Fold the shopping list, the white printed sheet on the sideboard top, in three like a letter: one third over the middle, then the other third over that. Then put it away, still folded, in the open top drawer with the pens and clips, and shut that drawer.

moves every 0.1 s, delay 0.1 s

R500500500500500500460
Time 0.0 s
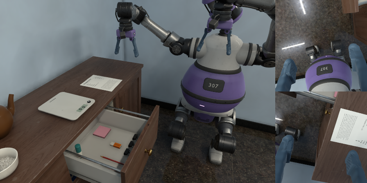C531 R488584481500600500407500537100e501546558 L581563432500600500407500537100e655526458

R488506507500500500460
R470516517500499500460
R458523523
R456525524500499500462
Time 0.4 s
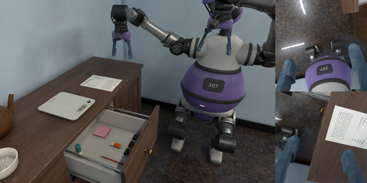C531 R480589486500600500407501536071e499550561 L581563432500600500407500537100e655526458

R456524524
R456524525
R456524525501499501500
R456523525
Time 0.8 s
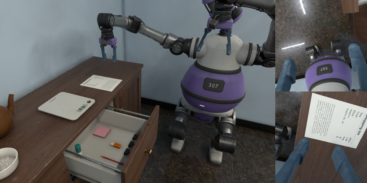C531 R461600496501600499406501535045e495562566 L581563432500600500407500537100e655526458

R468517518
R485508508
hold
hold
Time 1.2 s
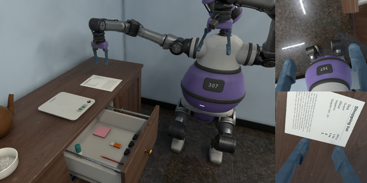C531 R450606502500600500406501534045e493568567 L581563432500600500407500537100e655526458

R500502499
R498512495
R496522490
R495527488
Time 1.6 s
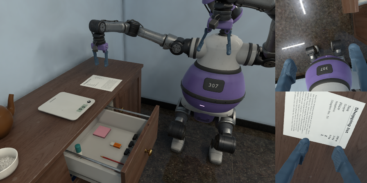C531 R449609501500600500406500534045e493568567 L581563432500600500407500537100e655526458

R495527488
R495527488
R495527489
R497524493
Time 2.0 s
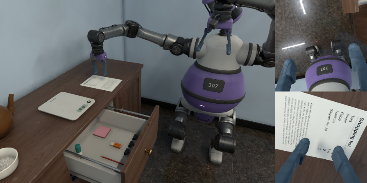C531 R447621496500600501406500535045e492569562 L581563432500600500407500537100e655526458

R499518497
R500513500
R500510500
R500508500
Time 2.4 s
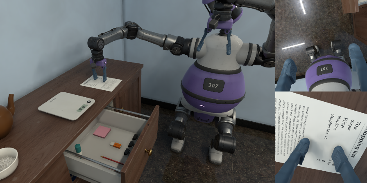C531 R447629494500600500406500535045e491571561 L581563432500600500407500537100e655526458

R500507500
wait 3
R500503500
R500505500
hold
hold
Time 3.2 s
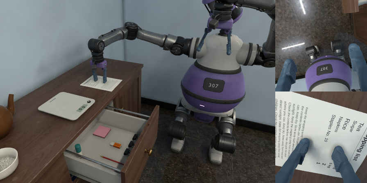C531 R447631494500600500406500534045e490572561 L582563433500600500407500537100e655526458

hold
R506505499
R513504496500501500500
R522504494
R528504492500501500500
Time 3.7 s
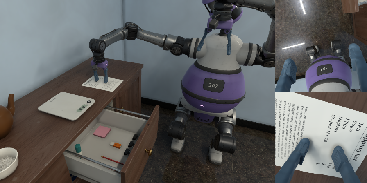C531 R449631493500600500406500535045e491572562 L581563433500600500407500537100e655526458

R530504491501502500500
R530504491
R525504493
R518504496500501499500
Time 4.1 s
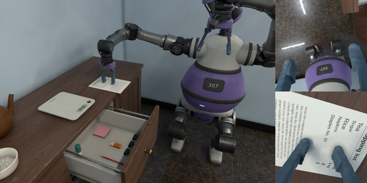C531 R461631489499600500407499537045e491573564 L581563432500600500407500537100e655526458

R510504498
hold
hold
hold
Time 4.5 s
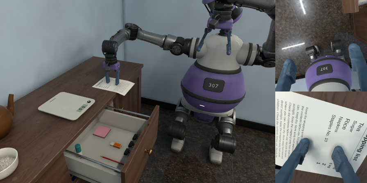C531 R466631488500600500407500538045e491574565 L581563433500600500407500537100e655526458

R500491500501500501500
R501480500
R501482500
R500493501500500501500
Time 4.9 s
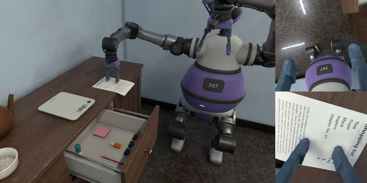C531 R466625488499600500407499538045e491571564 L581563432500600500407500537100e655526458

hold
hold
R518497491505500511483
R537494482510500522500
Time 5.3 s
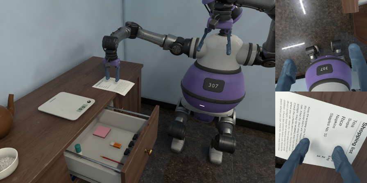C531 R467625488496600501408496538045e492571565 L581563433500600500407500537100e655526458

R553492476511500526500
R558495474510500526500
R547499480511500526500
R531502487511500527500e522475433
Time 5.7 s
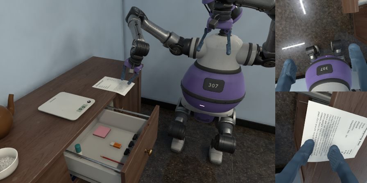C531 R489622478458589517418455534028e499548546 L581563433500600500407500537100e655526458

R518508493511500528500e512500436
R509515496511499528500e506517438
R502524498510499525500e502529444
R494529502508500519500e501531456
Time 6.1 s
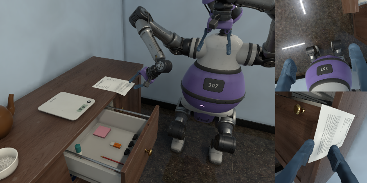C531 R496627475426560530445420522028e506544518 L581563432500600500407500537100e655526458

R480520508505500511500e496519484
R469507513
R467502514
R470502513
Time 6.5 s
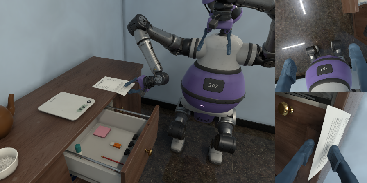C531 R486634479418547533457411517028e504553509 L581563433500600500407500537100e655526458

R481505508
R493506503499500499500
R500504499496500492500
R502502499493500483500
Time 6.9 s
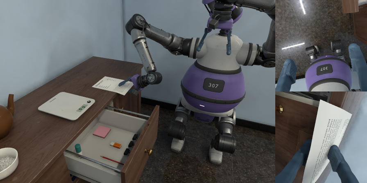C531 R480635482419548533455412518029e500553516 L582563432500600500407500537100e655526458

R502501500490500475500
R503500499488500470500
R503499499488500469500
R503499499489499472500
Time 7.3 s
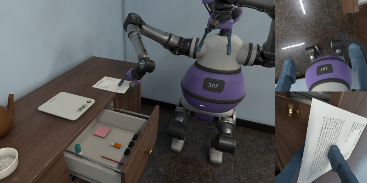C531 R481634481443579523427438530029e495555535 L582563432500600500407500537100e655526457

R503501499493499482500
R502502499497500493500
hold
hold
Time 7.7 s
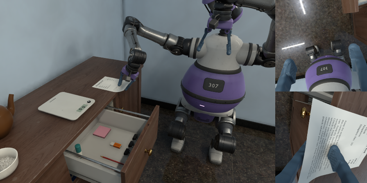C531 R481633481460590516416457534029e492561548 L581563432500600500407500537100e655526457

R501503500500500498490
R501502500500500497490
R501502500499500497490
R501502500498500496490
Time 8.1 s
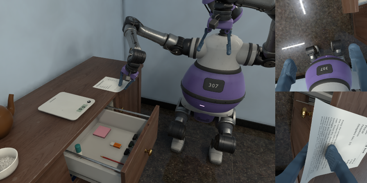C531 R481633481461591516416458534019e492561548 L581563433500600500407500537100e655526458

R498498501496500489490
R495494503493500481492
R492496504489500473500
R493500503487500467500
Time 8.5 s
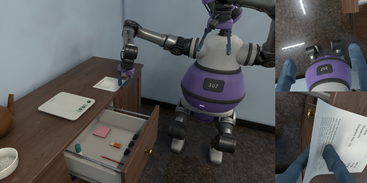C531 R480631482481598508409479537008e491567555 L581563432500600500407500537100e655526457

R494503502486500465495
R495501501486500466500
R497501502486500466500
R498501502486500466500
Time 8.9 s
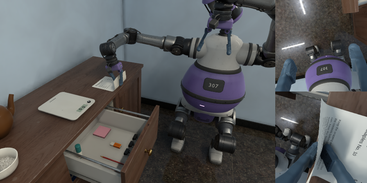C531 R477631482532594487413535535001e489581564 L581563433500600500407500537100e655526457

R498501502488500468500
R498502501490500474500
R498502500494500484500
R499503500498500492500
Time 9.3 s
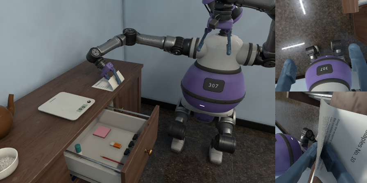C531 R476630483568568472437573525001e489581561 L582563433500600500407500537100e655526458

R501504500500500496500
R501504500501500500500
R503505500507499513500
R504507500513499527500
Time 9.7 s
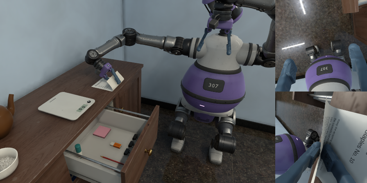C531 R476630483570566471439575525001e488581559 L581563432500600500407500537100e655526458

R503507500515500534500e503507515
R502506499515500536500
R501505499515500536500
R501504499514500534500
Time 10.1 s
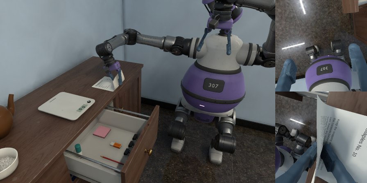C531 R477631483529595489412531535001e489582564 L581563433500600500407500537100e655526457

R501502500509500522500
R500501500
hold
hold
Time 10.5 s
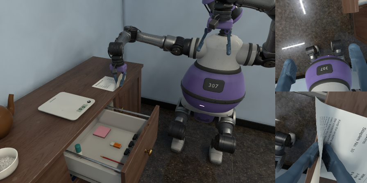C531 R477631483504600499407504537001e490577562 L581563433500600500407500537100e655526458

hold
hold
R500501500500500501517
hold
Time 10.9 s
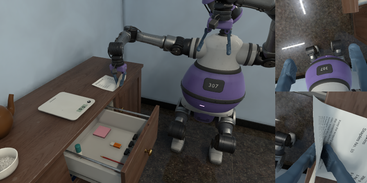C531 R477631483504600499407504537001e490577562 L581563432500600500407500537100e655526458

hold
hold
hold
hold
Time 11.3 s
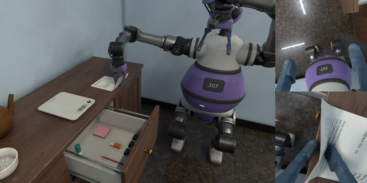C531 R477631482503600499407503537018e490577562 L581563432500600500407500537100e655526458

R499501501501500501500
R499497501503500505500
R498494501503500508500
R498493501503500509500
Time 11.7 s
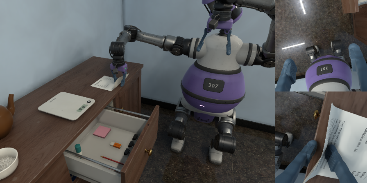C531 R477630483498600501407497537018e490576562 L581563432500600500407500537100e655526458

R497495501502500506500
R498498500501500503500
hold
hold
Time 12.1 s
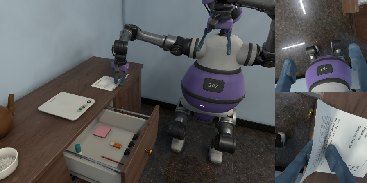C531 R476628483490599504408489537018e490573561 L581563432500600500407500537100e655526458

R498500501500502500540
R495499503501504500540
R493499504501503501540
R493499503501501502540
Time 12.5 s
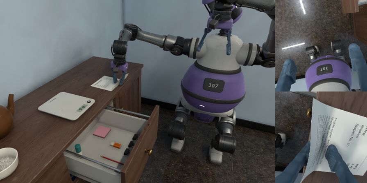C531 R475628484490599505409489540028e490573561 L581563432500600500407500537100e655526458

R492500503501500503540
R492501503501500502540
R494503503497500494500
R495505502493500486500
